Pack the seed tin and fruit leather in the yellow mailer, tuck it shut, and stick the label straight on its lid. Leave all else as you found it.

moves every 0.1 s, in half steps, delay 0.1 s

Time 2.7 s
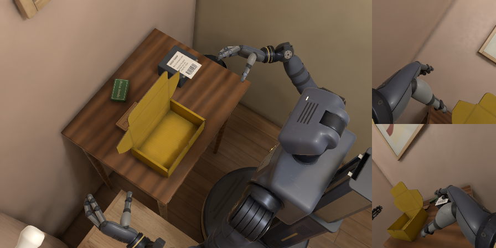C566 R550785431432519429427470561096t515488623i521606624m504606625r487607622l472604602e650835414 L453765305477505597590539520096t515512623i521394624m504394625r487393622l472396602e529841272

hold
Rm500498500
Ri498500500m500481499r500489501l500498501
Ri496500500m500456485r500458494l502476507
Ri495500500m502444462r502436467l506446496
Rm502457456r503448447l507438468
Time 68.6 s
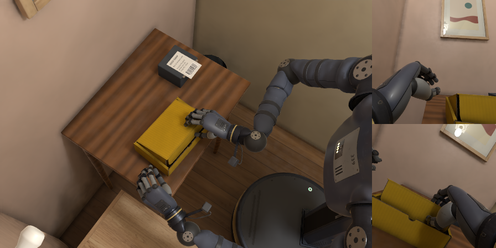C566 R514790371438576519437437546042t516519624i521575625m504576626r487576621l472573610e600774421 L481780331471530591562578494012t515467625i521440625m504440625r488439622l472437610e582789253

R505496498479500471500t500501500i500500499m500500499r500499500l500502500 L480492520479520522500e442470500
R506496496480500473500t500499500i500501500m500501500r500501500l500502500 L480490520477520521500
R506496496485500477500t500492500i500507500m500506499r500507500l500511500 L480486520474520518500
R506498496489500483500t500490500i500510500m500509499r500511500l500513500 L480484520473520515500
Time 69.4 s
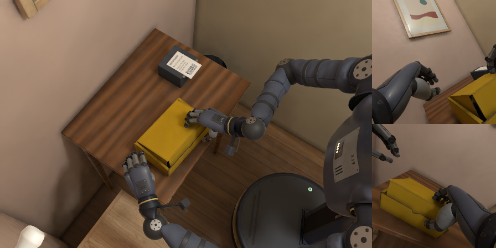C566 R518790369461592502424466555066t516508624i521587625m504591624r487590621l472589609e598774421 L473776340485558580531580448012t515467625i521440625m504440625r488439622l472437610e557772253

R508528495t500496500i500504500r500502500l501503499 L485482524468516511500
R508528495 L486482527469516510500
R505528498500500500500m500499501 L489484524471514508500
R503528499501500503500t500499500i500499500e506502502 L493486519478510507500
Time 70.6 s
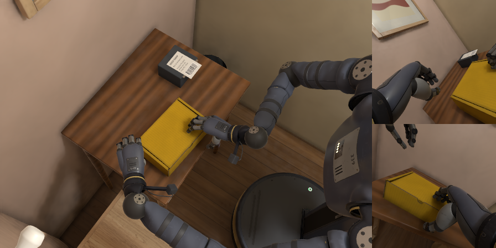C566 R521798367458591505424463554073t515502624i521591625m504590626r487592621l473593608e602776420 L469771346490579561514561422012t515467625i521440625m504440625r488439622l472437610e541754258

R510456502502500501500t500510500i500491500m500493500r500491500l500492502
R510462519506500502500t500513500i500487500m500488500r500487500l500489502
R509470544507500505500t500513500i500488500m500488500r500488500l500489501e511478540
R508480565509500505500t500512500i500488500m500488500r500488500l500489500e524470556
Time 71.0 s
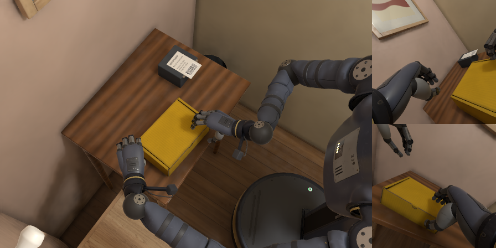C566 R523789369457590507425460553055t515512624i521581625m504581626r487582621l473584610e601775421 L469771346490579561514562422012t515467625i521440625m504440625r488439622l472437610e541754258

R508488576509500505500t500510500i500490500m500495500r500489500l500490499e535468560
R507492579507500505500t500508500i500495500m500494500r500495500l500496500e542466559
R507496579507502503500t500502500i500496500m500496500r500496500l500496500e545464557
R507498579509502505500t500502500e547464552
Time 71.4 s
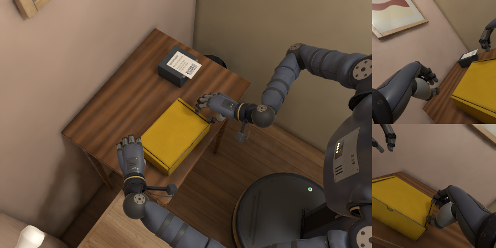C566 R524786386454588512426455550034t515523624i521571625m504572626r487572621l473575609e608768433 L469771346490579561514562422012t515467625i521440625m504440625r488439622l472437610e541754258

R507504579511502506500t500506499i500494499m500498499e548464548
R507510579512502509500t500502500i500499500m500499500e548466542
R504516576513502511500t500507498i500496499m500497499e547470535
R504524574513504511500t500498500i500502500m500500501e541476526
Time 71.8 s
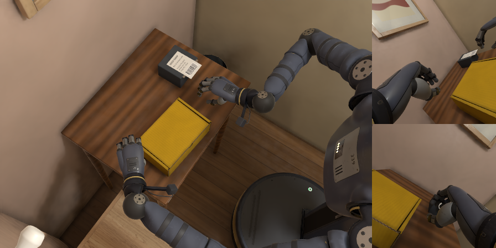C566 R525788403450584519430447548027t515526624i521567625m504569625r487570621l473572609e618760443 L469771346490579561514562422012t515467625i521440625m504440625r488439622l472437610e541754258

R502528574515506510500
R500532573515506510500t500496501i500503501m500501500
R500532568515504510500
R501530565515504510500
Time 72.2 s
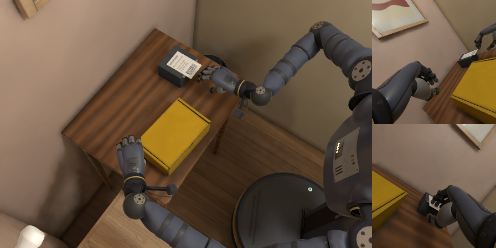C566 R525794419444577530436437544029t515525624i521569625m504569625r487570621l473572609e626756448 L469771346490579561514562422012t515467625i521440625m504440625r488439622l472437610e541754258

R499526553512506507500
R500520540511504506500
R499514525507502505500
hold
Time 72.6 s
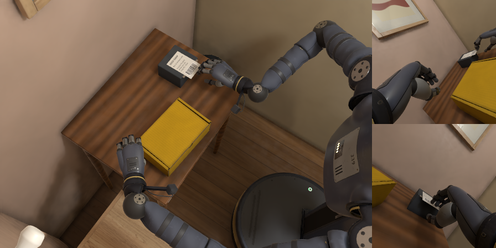C566 R525799430441571539441430539030t515524624i521569626m504569625r487570621l473572609e629756449 L469771346490579561514562422012t515467625i521440625m504440625r488439622l472437610e541754258

hold
hold
hold
R486498508e489494502
R474498518
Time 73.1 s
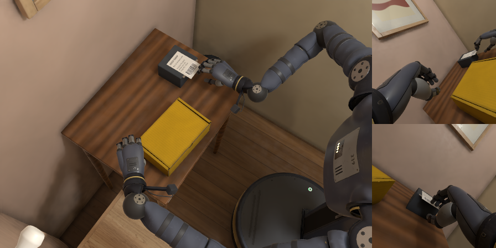C566 R525799431441571539441429539030t515524624i521569626m504569625r487570621l473572609e630756448 L469771346490579561514562422012t515467625i521440625m504440625r488439622l472437610e541754258

R467500524
R466500522
R467498520
R472496517t500503500i500495500m500496500r500496500l500496500
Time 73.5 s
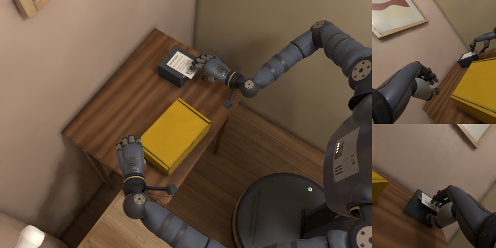C566 R518799436441571539441429539030t515524624i521569626m504569625r487570621l473572609e626755448 L469771346490579561514562422012t515467625i521440625m504440625r488439622l472437610e541754258

R483498511t500504500i500494500r500495500l500495500
R494496504t500504500i500494499m500495500r500495500
Rt500504500i500494499m500495500r500495500l500495500
R502496501i500495500m500495500r500495500l500495500
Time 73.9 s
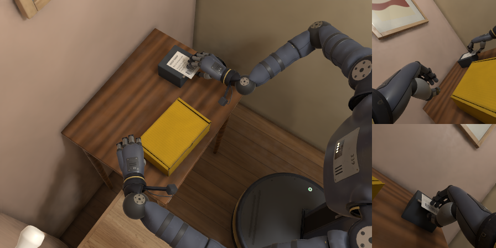C566 R515798438441571539441429539021t515528624i521563625m504565625r487565621l473568609e624756448 L469771346490579561514562422012t515467625i521440625m504440625r488439622l472437610e541754258

Rt500503500m500495500r500495500l500494500
R500498500t500503500i500496500m500495500r500495500l500494500
R500496500t500504500i500495500m500495500r500495500l500494500
Rt500504500i500495500m500495500r500495500l500494500
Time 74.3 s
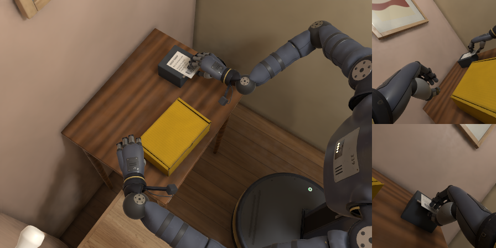C566 R515798438441571539441429539012t515531624i521558625m504558625r487559622l472560610e624756448 L469771346490579561514562422012t515467625i521440625m504440625r488439622l472437610e541754258

Rt500504500i500495500m500495500r500495500l500494500
R500498500t499504500i500495500m500495500r500495500
Rt500504500i500499500m500499500r500496500
R500498500t500505500
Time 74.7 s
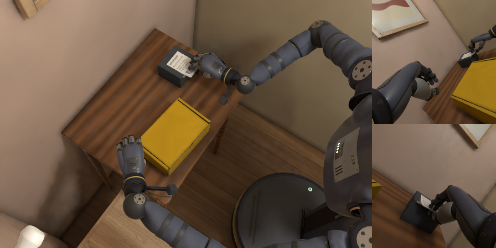C566 R515797438441571539441429539004t515535624i521554626m504554626r487553622l472554610e624755448 L469771346490579561514562422012t515467625i521440625m504440625r488439622l472437610e541754258

R495486502t500502500i499496499m500498499r500495500l500496500
R489470507t500506498i499492498m500495498l500495500
R486456510t501512496i499490497m500494498
R484448509t501514495i500492497r501496498
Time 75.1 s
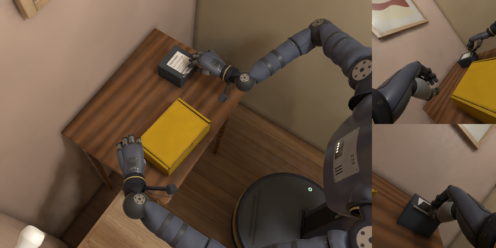C566 R513793439441571539441429539000t515538624i521550625m504551625r487548622l472550610e624754449 L469772347490579561514562422012t515467625i521440625m504440625r488439622l472437610e541754258

R483442511i500492497m501496499
R482442513e491474512
R485438511e491470514
R490434505i498492497m500496498
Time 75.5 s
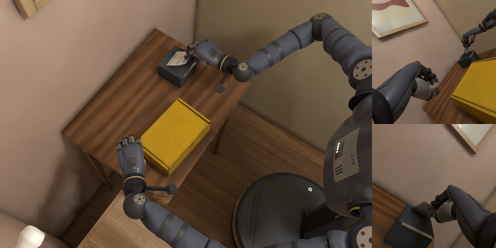C566 R510781441441571539441429539000t516539624i522550625m504551625r488546621l472548610e623749451 L469771346490579561514562422012t515467625i521440625m504440625r488439622l472437610e541754258

R493440495
R494450481501500503500
R493468450502500505500
R488482419504500508500
